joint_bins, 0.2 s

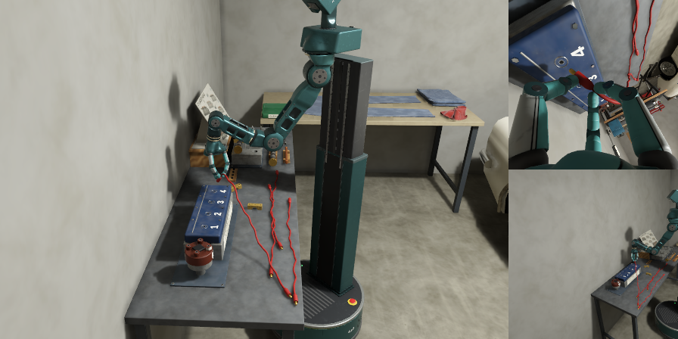R joints 35 27 93 -6 -110 -121, 463 -192 216, 15 50 -86, 4 86 51, 21, tips 0 -35 152, 9 5 152, -9 5 152. Torso joints 824. Base. Camera 1386 1208 1069, -56 -70 -44, -78 63 -1

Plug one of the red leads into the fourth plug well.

141 139 98 141 134 145 11 128 128 128 128 128 128 128 128 128 128 128 128 128
